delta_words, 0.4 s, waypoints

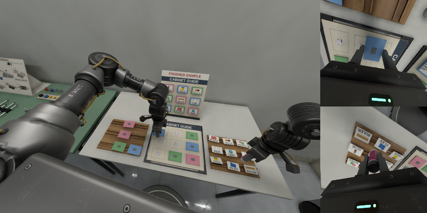R 416 533 173, 0 100 0, -87 0 -48, 25. L -9 585 340, 0 100 0, 17 0 99, 51. Base. Head 16 47. Camera 638, 0 73 68, 100 0 0

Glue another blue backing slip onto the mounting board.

R right 0 close 25 L right 99 down 4 away 10 cw 1 close 4
